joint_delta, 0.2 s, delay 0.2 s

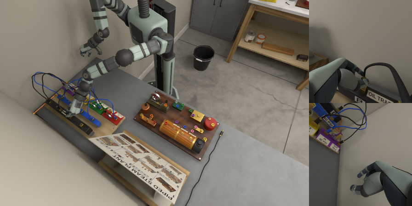R joints 146 -4 31 132 61 13 43, 464 -218 157, 14 -33 -93, 89 -37 26, 14, tips 12 21 105, 13 58 105, 6 36 62, -8 34 56. L joints 108 7 42 58 40 19 49, 772 162 164, 70 -36 -62, -46 -89 1, 4, tips 14 -29 104, 13 -52 106, 6 -38 53, -8 -37 46. Torso joints 736. Base. Camera 620 849 994, -29 -43 -86, -78 63 -5

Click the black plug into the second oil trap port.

Rt500500500i500500500m500501500r500499500 L504499501495503493497507t500505500i499496500m500500505r500501504 B500500500
